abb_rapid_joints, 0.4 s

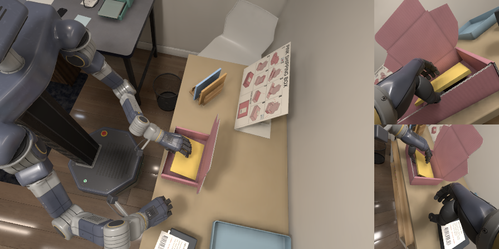R joints 49 48 -34 93 61 -102 -35, 498 -278 916, 0 0 -100, 68 73 0, 42, tips 15 19 124, 21 75 125, 4 76 125, -13 75 122, -28 78 110. L joints 7 25 -54 96 -25 -63 48, 549 -26 840, 47 -6 -88, -87 12 -47, 49, tips 15 -11 123, 22 -75 125, 4 -75 125, -13 -75 121, -28 -76 109. Torso joints 507. Base. Camera 563 -302 1753, -2 42 -91, 98 19 7
T_ROB_R: MoveAbsJ [48.8,48.5,-34.4,93.0,61.2,-102.3,-35.4], vmax, fine, tool0;
T_ROB_R: g_MoveTo 41.6;
T_ROB_R: Set_thumb [15.0,18.6,124.5];
T_ROB_R: Set_index [20.8,75.1,125.2];
T_ROB_R: Set_middle [4.3,75.5,125.4];
T_ROB_R: Set_ring [-12.5,75.2,121.7];
T_ROB_R: Set_little [-27.6,77.7,109.6];
T_ROB_L: MoveAbsJ [6.6,24.6,-54.2,96.4,-25.0,-62.6,48.2], vmax, fine, tool0;
T_ROB_L: g_MoveTo 49.2;
T_ROB_L: Set_thumb [15.1,-11.0,123.4];
T_ROB_L: Set_index [21.9,-75.2,125.3];
T_ROB_L: Set_middle [4.4,-75.1,124.8];
T_ROB_L: Set_ring [-12.6,-74.5,121.3];
T_ROB_L: Set_little [-27.8,-76.4,109.1];
Set_torso [506.7];
Set_base [0.0,0.0,0.0];

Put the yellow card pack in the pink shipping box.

T_ROB_R: g_MoveTo 41.7;
T_ROB_R: Set_thumb [15.0,18.4,125.0];
T_ROB_R: Set_index [20.6,75.4,125.4];
T_ROB_R: Set_middle [4.3,75.3,125.3];
T_ROB_R: Set_ring [-12.5,75.1,121.8];
T_ROB_R: Set_little [-27.2,78.3,109.6];
T_ROB_L: MoveAbsJ [1.9,33.7,-49.1,91.0,-7.0,-75.6,42.5], vmax, fine, tool0;
T_ROB_L: g_MoveTo 46.6;
T_ROB_L: Set_thumb [14.3,-14.2,123.5];
T_ROB_L: Set_index [22.0,-75.4,125.3];
T_ROB_L: Set_middle [4.5,-75.4,124.8];
T_ROB_L: Set_ring [-12.5,-75.5,121.3];
T_ROB_L: Set_little [-28.0,-77.7,108.8];
Set_base [0.1,0.0,0.0];
